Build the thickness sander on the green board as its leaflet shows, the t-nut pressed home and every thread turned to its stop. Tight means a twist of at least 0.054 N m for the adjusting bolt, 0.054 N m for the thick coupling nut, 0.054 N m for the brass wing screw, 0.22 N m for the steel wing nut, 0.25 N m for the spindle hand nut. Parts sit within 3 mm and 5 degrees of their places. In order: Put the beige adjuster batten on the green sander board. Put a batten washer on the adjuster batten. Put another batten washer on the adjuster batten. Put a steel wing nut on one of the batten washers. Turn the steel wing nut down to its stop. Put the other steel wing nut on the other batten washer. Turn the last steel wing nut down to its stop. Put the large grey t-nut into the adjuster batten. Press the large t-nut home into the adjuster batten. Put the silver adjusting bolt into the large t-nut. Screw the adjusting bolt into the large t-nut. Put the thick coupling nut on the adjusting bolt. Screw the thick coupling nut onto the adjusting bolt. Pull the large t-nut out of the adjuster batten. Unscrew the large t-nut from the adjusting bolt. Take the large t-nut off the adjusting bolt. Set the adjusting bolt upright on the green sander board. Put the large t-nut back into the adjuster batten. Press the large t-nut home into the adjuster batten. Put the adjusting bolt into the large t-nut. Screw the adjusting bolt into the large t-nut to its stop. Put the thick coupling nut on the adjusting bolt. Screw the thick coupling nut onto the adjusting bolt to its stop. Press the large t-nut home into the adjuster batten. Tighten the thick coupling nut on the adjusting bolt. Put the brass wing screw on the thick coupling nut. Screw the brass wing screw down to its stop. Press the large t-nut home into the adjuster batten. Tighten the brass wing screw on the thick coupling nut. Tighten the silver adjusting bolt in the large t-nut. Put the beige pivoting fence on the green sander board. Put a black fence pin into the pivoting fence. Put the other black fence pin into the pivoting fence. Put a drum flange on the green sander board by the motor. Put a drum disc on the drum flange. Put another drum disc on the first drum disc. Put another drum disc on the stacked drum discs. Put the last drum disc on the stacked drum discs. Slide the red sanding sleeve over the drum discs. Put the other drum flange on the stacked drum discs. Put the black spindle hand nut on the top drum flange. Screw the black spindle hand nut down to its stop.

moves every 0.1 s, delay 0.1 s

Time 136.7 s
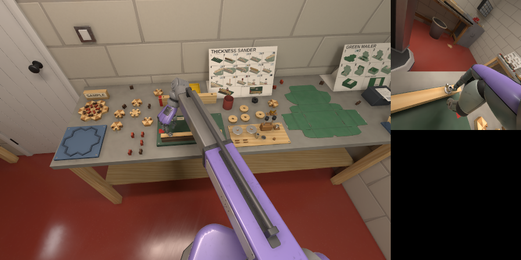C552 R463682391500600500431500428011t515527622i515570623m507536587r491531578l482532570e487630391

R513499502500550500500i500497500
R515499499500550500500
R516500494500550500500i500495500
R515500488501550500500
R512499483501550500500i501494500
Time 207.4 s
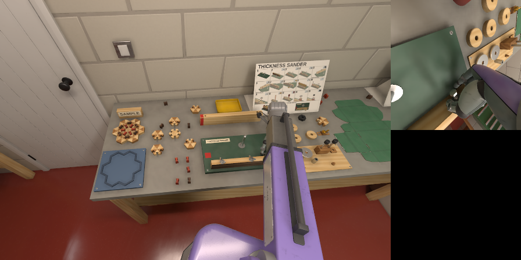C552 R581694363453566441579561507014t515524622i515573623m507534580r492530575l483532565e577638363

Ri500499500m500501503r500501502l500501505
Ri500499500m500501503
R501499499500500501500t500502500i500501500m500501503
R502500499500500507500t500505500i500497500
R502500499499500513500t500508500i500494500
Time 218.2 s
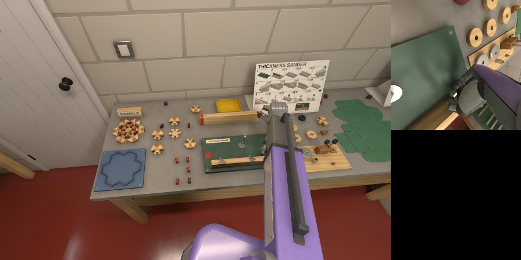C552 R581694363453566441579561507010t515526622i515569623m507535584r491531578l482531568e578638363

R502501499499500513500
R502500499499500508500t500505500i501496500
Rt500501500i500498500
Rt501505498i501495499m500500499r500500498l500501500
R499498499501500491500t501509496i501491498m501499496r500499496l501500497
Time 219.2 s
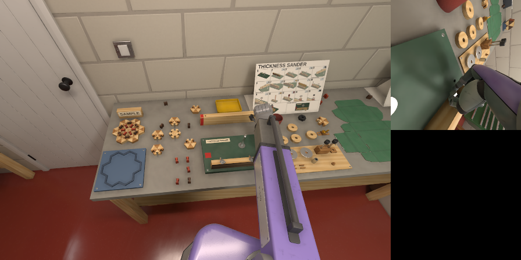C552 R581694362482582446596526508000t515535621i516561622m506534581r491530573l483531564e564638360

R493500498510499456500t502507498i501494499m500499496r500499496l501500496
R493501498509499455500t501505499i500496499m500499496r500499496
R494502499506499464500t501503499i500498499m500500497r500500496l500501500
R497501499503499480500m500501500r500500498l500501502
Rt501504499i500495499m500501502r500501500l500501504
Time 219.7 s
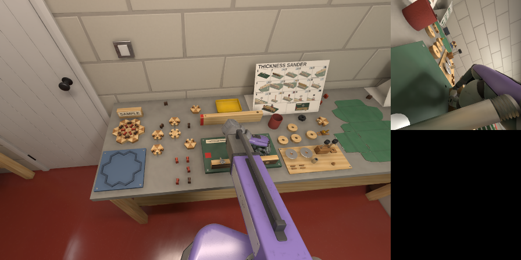C552 R580694362541581458590458508000t515534622i516562622m507532575r492529569l483531559e536655354

Rt501508497i501492498m500501500r500500499l500500502
R500500500t501511497i502489498m500500497r500500496l500500499
Rt501508497i501492498r500500497
Rt500502500i500497500m500499500r500500499l501500500
R501500500499501504500t500499500i500501500m500500503r500500502l500500502
R504499500496501520500t500498500i500501500m500500502
R508498500492502539500m500500501
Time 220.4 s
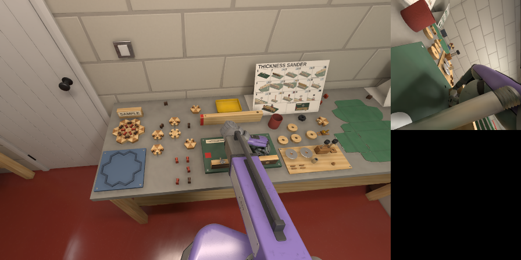C552 R580694362542581458590458508000t515534622i516564622m507533575r492529568l483531560e535656354

R510498500490501550500t500498500i499500500
R510499501489500553500t500496500i499502500
R509500501490499553500t500494500i499505500m500501503r500501503l500501502
R508501501493499549500t501494500i500504500m500502507l500501506
R506500501496500533500t500497500i500502500m500502507r499501506
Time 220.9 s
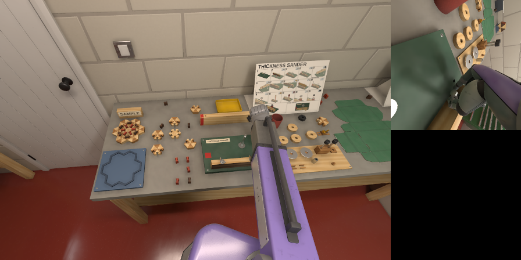C552 R581695362475579444593536508005t515529622i515567623m507533577r492530570l482531562e564639361

R503499500499500514500m500502506r499501503l500500503
Rr500501503l500501502
R500499498500500500500m500501503r500501502l500501502
R500500499l500501502
Rr500500501l500500503
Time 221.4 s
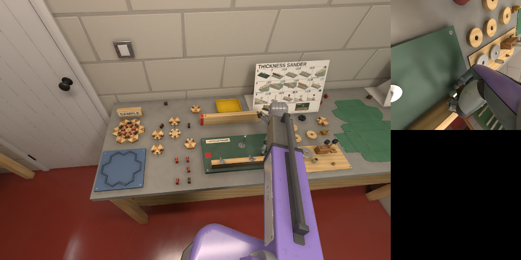C552 R581694363453566442579561507011t515526622i515569623m507536585r491531576l482532567e578638363

Rl500500503
Rl500500501
R501499499500500501500t500501500l500500501
R501500499499500508500t500504501i500497500
R502500499499500514500
R502500499499500512500t500504500i500496500
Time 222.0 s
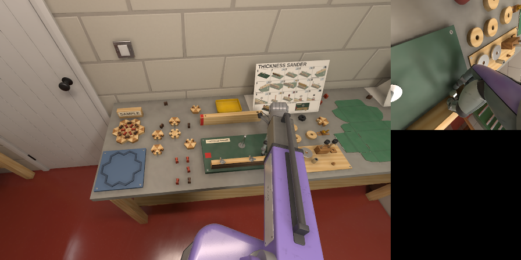C552 R581694363451564441576564506010t515527622i515568623m507536587r491532578l482532570e579638363

Rt500505500i501496500
Rt500502499i500498500
R500499499500500496500t501507498i501494499m500500498r500499498l501500499
R498498499502500482500t501511496i501489497m500498496r500499496l501499496
R496497498503500467500t501513496i502487497m500498496l502499496
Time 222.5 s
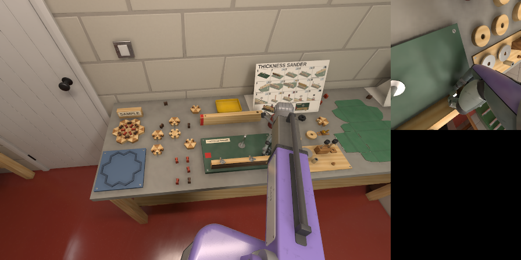C552 R581694363445559440570571506002t515533622i516563622m507536586r492531578l482532570e583639364

R494496498506501458500m500498496r500499496l502499496
R493497498508501456500t502512496m500498496r500499496l502500496
R493498497510500455500m500499496r500499496l501499496
R493499497510500454500t502511496m500499496r500499496l501499496
R493500498509499455500t502510496i502489497m500499496r500499496l500499496
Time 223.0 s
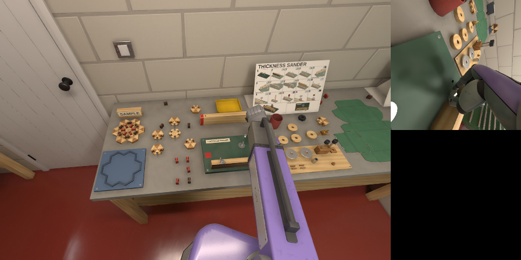C552 R581694362494586449599512508000t515535621i516562622m507533580r492530572l484531563e554641358

R493502498508499458500t501509497i501490498m500499496r500499496
R496501499505499472500t501508497m500499496r500499496
R498500499502499488500t502510497i502488497m500499496r500500496l500501499
Ri502487497m500500497r500500496
R500500499500500499500t502509497i502489498m500500497l500501499
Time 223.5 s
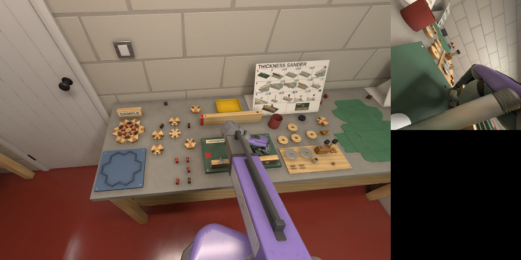C552 R580694362542580458590457508000t515535621i516562622m507532574r492528567l483530558e535656354

Ri501490497m500501498r500500497
Rt502507498i501491498m500501498
Rt500504499i500496499m500500499r500500499
Rt499500500i501500500m500499501r500500501
R502499500498501512500t500499500i500501500
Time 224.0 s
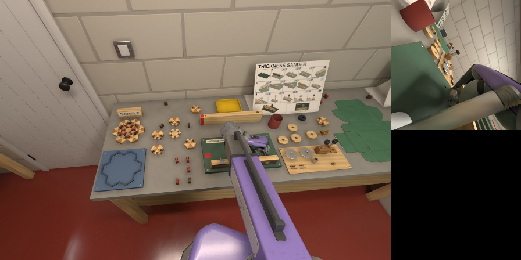C552 R580694362543580458589456508000t515535621i516562622m507532570r492529565l483531557e535657354

R506498500494501531500
R509498500491501546500t501499500
R510499501489500551500t500498500i500501500
R509500501490500552500t500495500i500504501m500500501r500500501l500500501
R509501501491499553500t499493500i499505501m500502507r500500504l500499505
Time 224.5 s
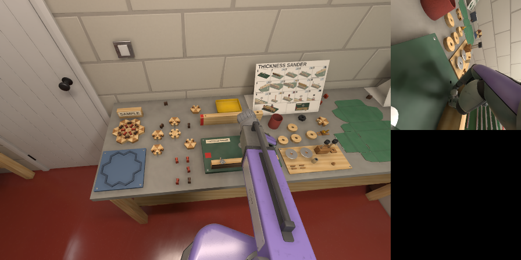C552 R581695362497586448599509509001t516532622i516565623m507531572r492529566l483531557e553642358

R507500501494499543500i499503500m500501506r500500505l500501509
R504499500498500523500t500497500m500503510r499502508l500501506
R501499499l500501504
Rm499502506r499502505l500500502
Rr500501503l500501506
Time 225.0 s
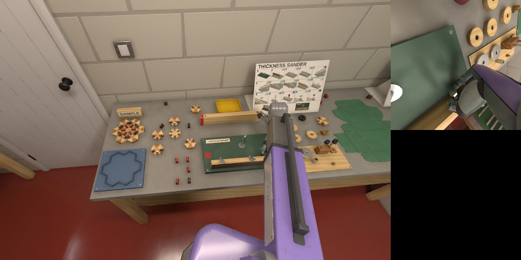C552 R581694362453566442578562507010t515526622i515569623m507534582r492530574l483531565e578638363

R500500499499500501500t500501500m500502503r500501503
R501500499499500507500t500504501i500497500
R502501499499500513500m500501502
R503500499499500511500t500504500i500496500
Rt500505500i501496500r500500499
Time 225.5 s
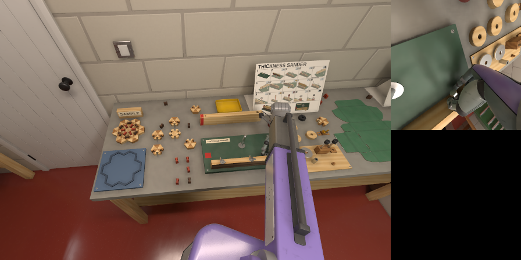C552 R581694362447561441573568506008t515529622i515567623m507536586r491532579l482532570e582639364

Rt500502499i500498500
R500499499500500497500t501507498i501494499m500499498r500499497l500500499
R498498499502500483500t500502500i500498500m500500499r500500499l500500501
R495497499504500467500t500504499i500495499
R493496498506500458500t501510497i501491498m500499497r500499496l501500498
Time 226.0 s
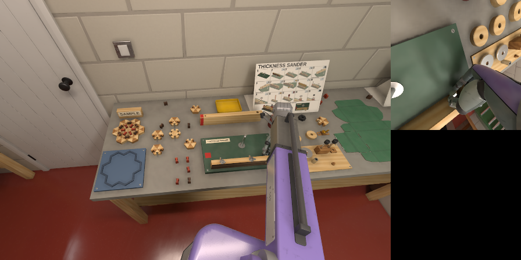C552 R581694362450563441575565506001t515533622i516562622m506536586r491531578l482532569e580639364

R493497498508501455500t502513495i502487497m500498496l501499496
R493498498510501455500m500498496l502499496
R493499498510500455500t502512496i502486496m500498496r500499496l502499496
R493500498509499455500t502511497i502489497m500499496r500499496l501500496
R493501498508499457500t501509498i501491498m500499496r500499496l501499496
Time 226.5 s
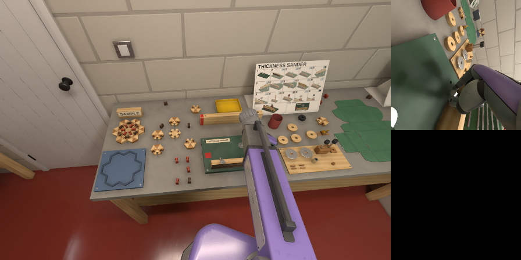C552 R580694362507587452600496508000t515534621i516561622m506534581r492530574l483531565e548644356

R495501499505499472500t502510497i502489498m501499496r500499496l501500496
R498500499t502512496i502486497m501499496r500499496
Rt502509497i502488497m500499496r500499496l500500498
R500500500500500499500t501507497i501492498m500499496r500499496l500500498
Rt501505498i501494499m500500497l500501499
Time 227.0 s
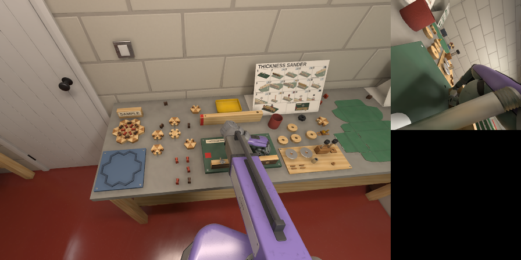C552 R580694362542580458590457508000t515535622i516562622m507532575r492529569l484530559e535656354

Rt500504499i500495499m500501500r500501498l500501502
Rt500502500i500497500r500501500l500500502
Rt500501500i500499500m500500501r500500501l500499500
R502499499497500511500t501500500i501500500
R506498500494501531500t500499500i501500500
R509498500491502546500i500499500
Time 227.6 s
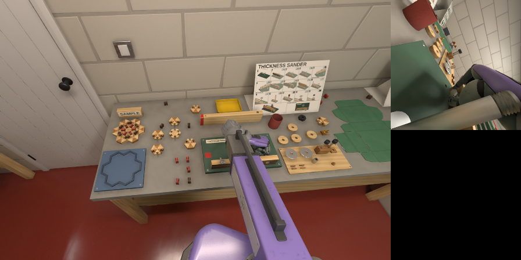C552 R580694362535583456593465509000t515534622i516564623m507532574r492528568l483530558e536655354

R509499501489501552500t500498500i499500500
R509500501489499553500t500494499i499504500m500500501l500500501
R508501501491499553500t500492499i499506500m500501503r500500503l500501505
R507500501495499542500t500494500l500500505
R504499500498500523500t500498500i500502500m499503509r499503506l499501509
